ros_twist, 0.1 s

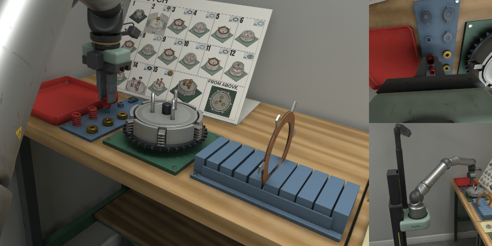R 611 367 44, 0 0 -100, 0 -100 0, 19. Camera 23 -224 372, 77 48 -43, 55 -83 7

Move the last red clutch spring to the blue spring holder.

twist: {linear: {x: 0.000, y: -0.004, z: -0.017}, angular: {x: 0.00, y: 0.00, z: 0.00}}
gripper: {position: 0.000}
